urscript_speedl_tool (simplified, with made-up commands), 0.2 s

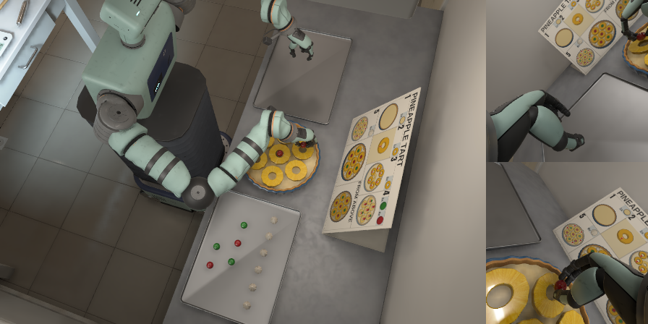R 82 1227 570, 0 100 0, 100 0 3, 15, tips 13 25 104, 21 53 105, 6 53 105. L 89 1158 865, -1 100 0, -95 -1 32, 24, tips 13 -14 105, 13 -65 106, 5 -37 62. Base. Camera 1293, -9 92 39, 100 9 0

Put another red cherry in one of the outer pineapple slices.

right: speedl(in_tool([-0.005, -0.002, 0.063, 0.01, 0.00, 0.04]), a=5)
right: rq_move(253)
right: set_thumb([0.000, 0.000, 0.000])
right: set_index([0.000, 0.000, 0.000])
right: set_middle([0.000, 0.000, 0.000])
left: speedl(in_tool([0.000, 0.000, 0.000, 0.00, 0.00, 0.00]), a=5)
left: rq_move(180)
left: set_thumb([0.000, 0.000, 0.000])
left: set_index([0.000, 0.000, 0.000])
left: set_middle([0.000, 0.000, 0.000])
set_base([0.000, 0.000, 0.00])
